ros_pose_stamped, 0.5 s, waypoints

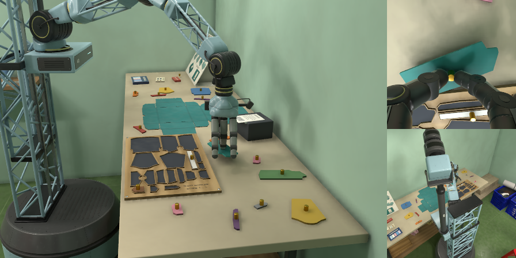R 774 -482 50, 0 -1 -100, -4 -100 1, 7, tips 0 -17 175, 30 107 170, 0 13 178, -30 106 171. Base. Camera 649 -1738 582, 2 93 -36, 100 -2 0
pose: {position: {x: 0.7737, y: -0.4817, z: 0.0496}, orientation: {x: 1.000, y: -0.020, z: 0.002, w: 0.003}}
gripper: {position: 0.0065}
thumb: {thumb_x: 0.0000, thumb_y: -0.0165, thumb_z: 0.1754}
index: {index_x: 0.0303, index_y: 0.1072, index_z: 0.1699}
middle: {middle_x: 0.0000, middle_y: 0.0133, middle_z: 0.1778}
ring: {ring_x: -0.0303, ring_y: 0.1064, ring_z: 0.1708}
base: {forward: 0.0000, left: 0.0000, turn_left: 0.000}

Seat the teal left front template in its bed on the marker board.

pose: {position: {x: 0.6807, y: -0.4004, z: 0.0581}, orientation: {x: 0.994, y: -0.113, z: -0.002, w: 0.003}}
gripper: {position: 0.0000}
thumb: {thumb_x: 0.0000, thumb_y: -0.0077, thumb_z: 0.1723}
index: {index_x: 0.0303, index_y: 0.0972, index_z: 0.1752}
middle: {middle_x: 0.0000, middle_y: -0.0012, middle_z: 0.1715}
ring: {ring_x: -0.0303, ring_y: 0.0965, ring_z: 0.1754}
base: {forward: 0.0001, left: 0.0000, turn_left: 0.000}
